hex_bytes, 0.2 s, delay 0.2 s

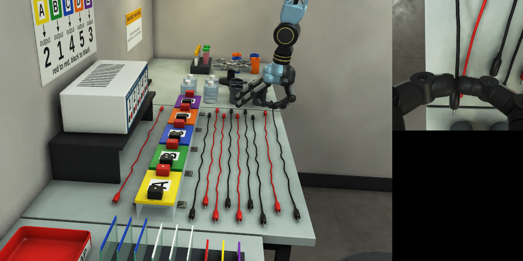R 287 500 1394, -8 99 10, -100 -8 2, 0, tips 0 -14 157, 30 126 156, 0 8 158, -30 127 155. Base. Camera 550, 1 39 92, 100 -2 0

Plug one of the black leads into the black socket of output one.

9579B9662873855618FFF800800800800800800800800800800800800800800800
